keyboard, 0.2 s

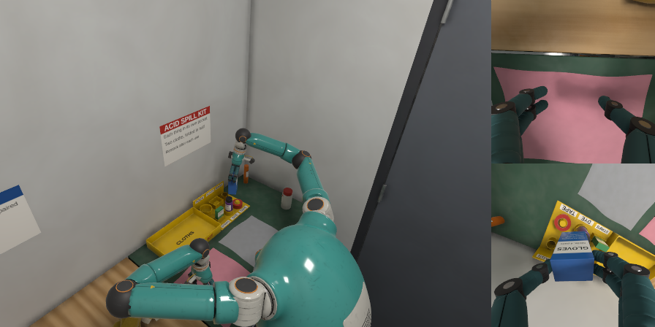R -31 887 1244, -18 98 1, -13 -1 -99, 51, tips 0 -34 145, 12 34 147, -12 34 147. L -128 1064 716, 2 100 -2, -78 3 62, 76, tips 0 47 145, 12 -46 146, -12 -46 146. Base. Camera 1117, 2 55 84, 100 -3 0

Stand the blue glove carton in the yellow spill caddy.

R> a40 w15 e13 x15
